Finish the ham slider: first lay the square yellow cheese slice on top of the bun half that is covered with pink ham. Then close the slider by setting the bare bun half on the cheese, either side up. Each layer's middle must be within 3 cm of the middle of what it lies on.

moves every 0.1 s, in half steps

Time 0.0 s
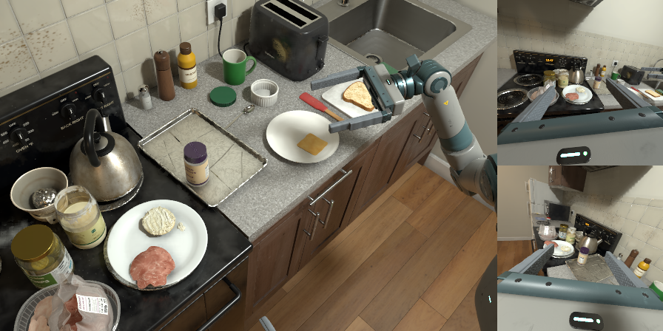C550 R547670438404518480478494597128e661725435 L496663300451514586581471551128e561721201

R503498497 L503498497
L503496497
Re502498493 L503490497e500492500
R502500499e502494485 L502482499e500484500
Re504490475 L502472499e501474502
Re506486468 L502464499e501466502
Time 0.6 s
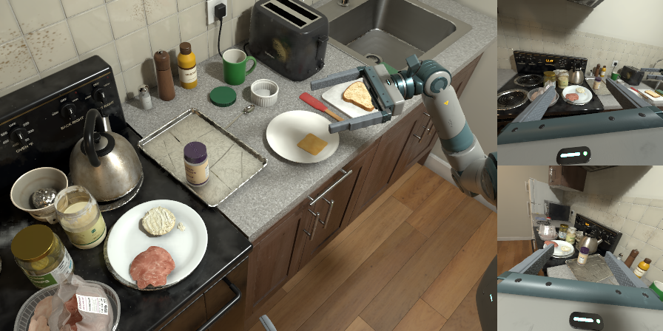C550 R547671438404518480478494597128e662724433 L496661300451515586581471551128e561718201

Re508482464 L503456497e501458502
Re510478460 L503450497e500452500
Re510474457 L503446497e500448500
Re510472454 L502444499e500446500
Re509470455 L502446499e500446500
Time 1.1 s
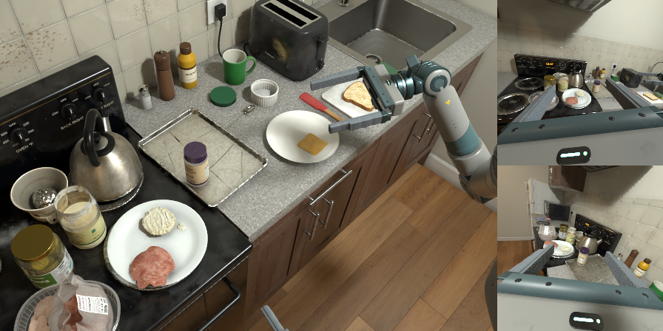C550 R547671439404518480478494597128e663720425 L496652299451515586581471551128e561709201

R503498497e507472459 L502450499e500450500
Re506474465 L504454499e500456500
Re505478472 L504462499e500464500
L504470499e500472500
R503496500 L502480499e500482500
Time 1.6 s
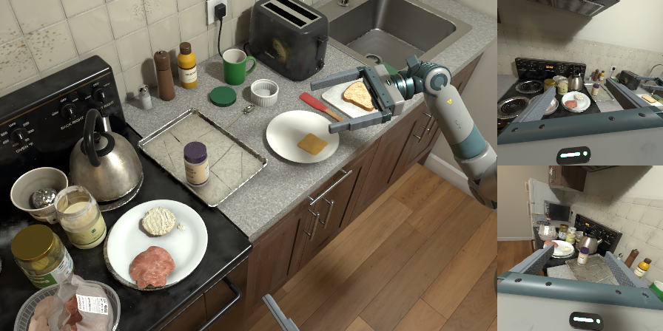C550 R547671438404518480478494597128e665715418 L496643300451515586581471551128e561700201

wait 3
R503498497
hold
hold
R503504503499504498500
R505512509499508496497
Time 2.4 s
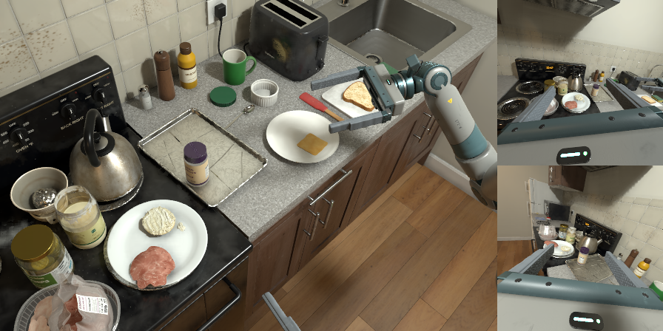C550 R547671439404518480479494598128e665715417 L496642300451515586581471551128e561699201

R510530520496518490500
R514546531495528486497
R517562541494536481500
R520570547491540478497
R522574550490544477500
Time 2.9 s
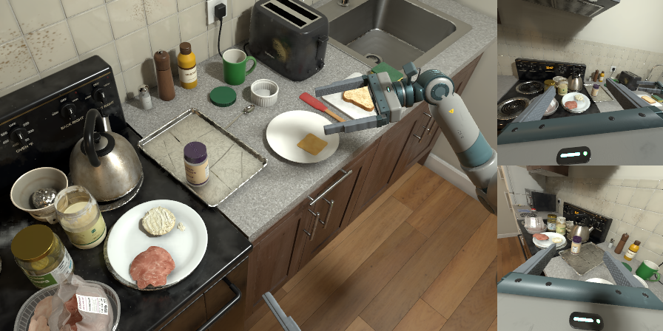C550 R549680445404527497496499600119e668716411 L496642300451515586581471551128e561699201

R524576551492544475500
R526578551492546475500
R526578551492544475495
R526578551492546475500
R528576550492544475497
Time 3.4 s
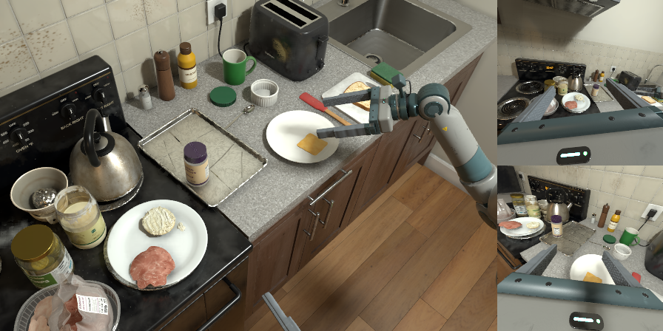C550 R553696455413543523527503596114e667720402 L496642299451515586581471551128e561699201

R529576549490546474500
R529576549490544474500
R528572544490542477500
R526566541491540478497
R522552531494532484500
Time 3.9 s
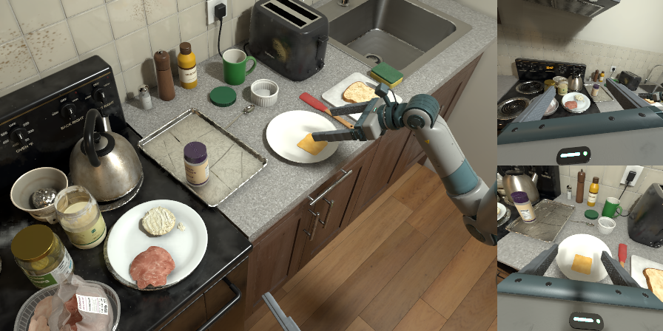C550 R558711465431558543554502584108e658725397 L496642300451515586581471551128e561699201

R517538522497522487500
R511520512498512491500
R507508505499506496500 L504498499
R504502502
hold
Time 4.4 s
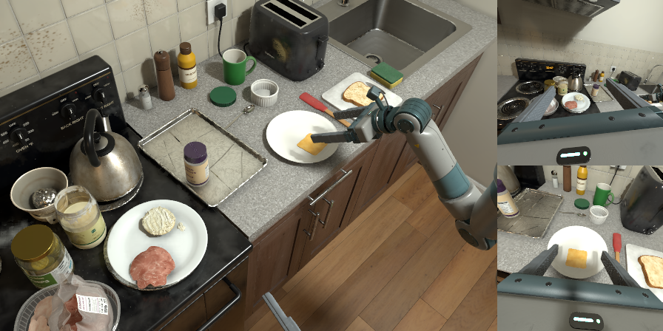C550 R560716468439563548562500578108e654727395 L496642299451515586581471551128e561699201

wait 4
R504496499
hold
hold
hold
R498506501500500500496
R493518504500500500485
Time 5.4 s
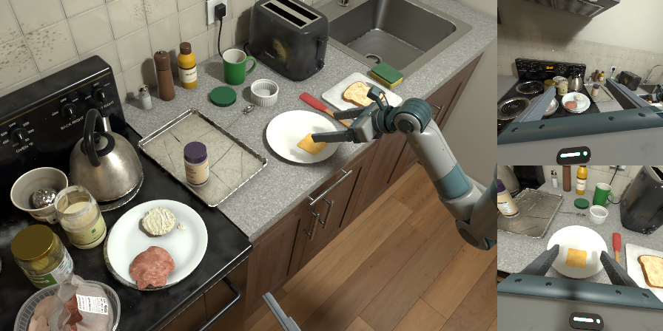C550 R560716468439563548562500578093e654727395 L496642299451515586581471551128e561699201

R482540510500502500500
R474558515500502500491
R472570517
R474570515500502500500
R484562512
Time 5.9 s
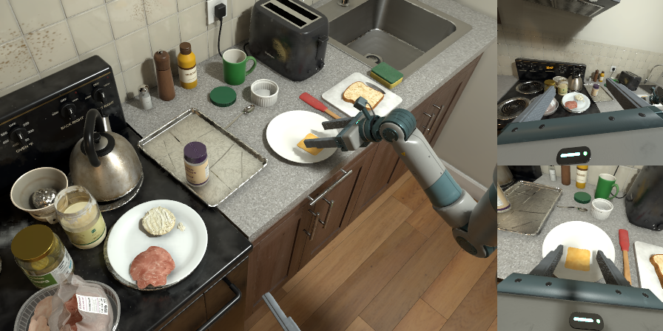C550 R555728471440563549563500577084e652729391 L496642299451515586581471551128e561699201

R490552506
R497540503
R500530500
R503520500
hold
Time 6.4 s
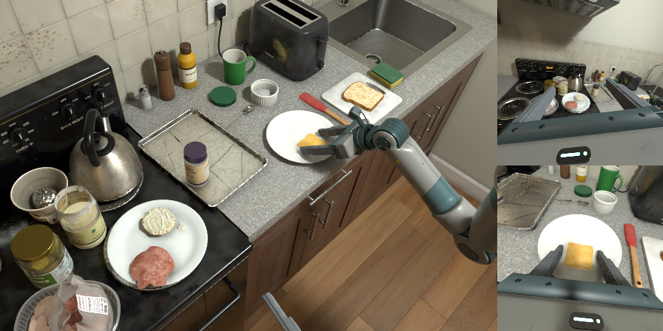C550 R554735471440563549563500577084e651729387 L496642299451515586581471551128e561699201

hold
hold
R502502499500500500460
R502502499500500500460
R502502499500500500460
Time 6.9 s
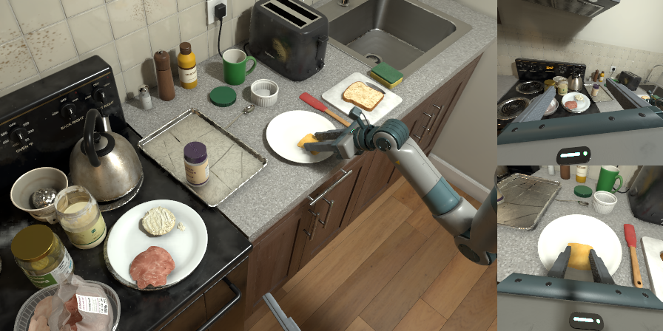C550 R554735471440562550564500577045e652729386 L496642299451515586581471551128e561699201

R503502500500500500490
R501502502499500498497
hold
hold
R503494500
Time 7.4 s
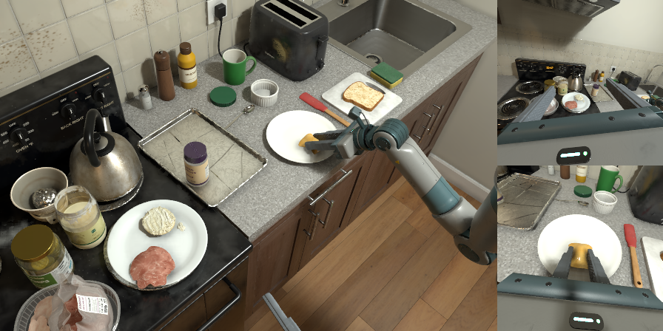C550 R554735471440563550564500577034e651729386 L496642299451515586581471551128e561699201

R502484499500500500500
R500460497
R495440494
R488426486
R484426482
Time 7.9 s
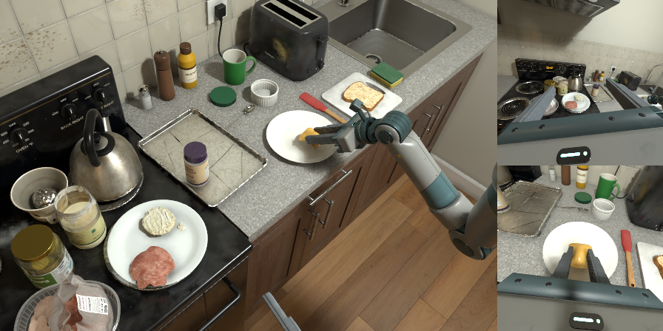C550 R553727470440563550564500577034e649729390 L496642299451515586581471551128e561699201

R484440482
R488456484
hold
hold
hold
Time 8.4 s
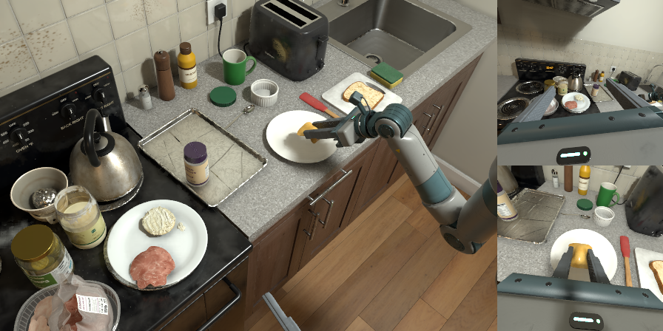C550 R551720468440563550564500577034e645729393 L496642299451515586581471551128e561699201

hold
hold
R494496490500496500500
R480494477500490500500
R459492453501480502500
R439490431500472503500
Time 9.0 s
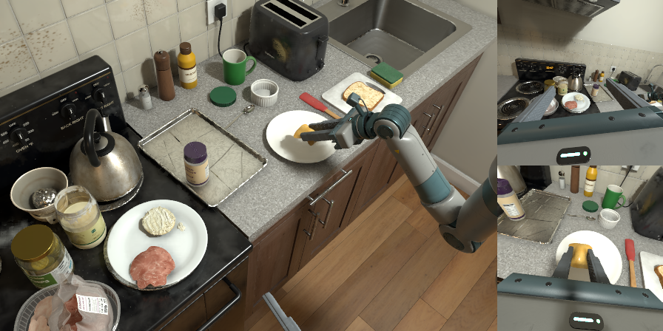C550 R547719464437562546559500581034e644729394 L496642299451515586581471551128e561699201

R422488409500464503500
R409486394500458503500
R402484386500454503500
R401484382501452504500
R401484382500450506500e455498521
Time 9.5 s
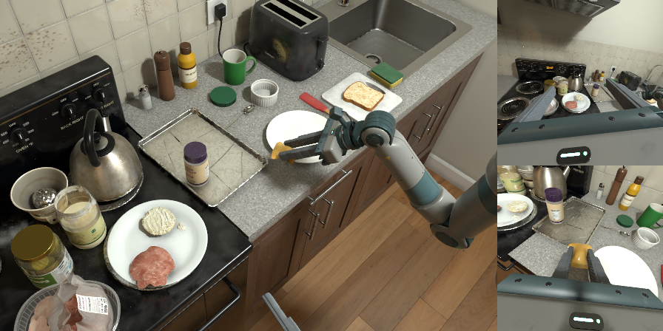C550 R528717443425561526533500594034e639729397 L496642299451515586581471551128e561699201

R403484380500450506500
R403484380498450504500
R403484380498450504500
R404484382500450503500
R406484381501450504500
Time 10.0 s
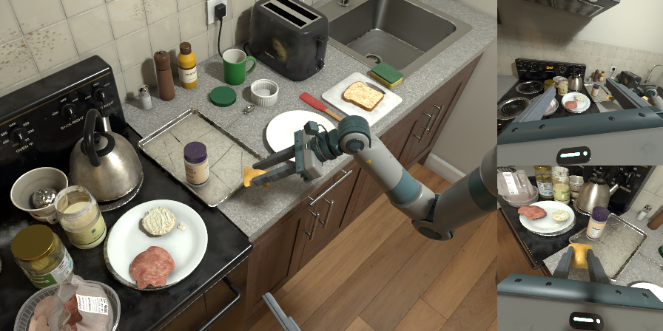C550 R509714419419559500500501600034e628728402 L496642299451515586581471551128e561699201

R406482381501452504500e415490522
R407484382500452506500e410488516
R412482388498454504500e410486513
R421484399498458504500e414484512
R440486420500466503500e432484507
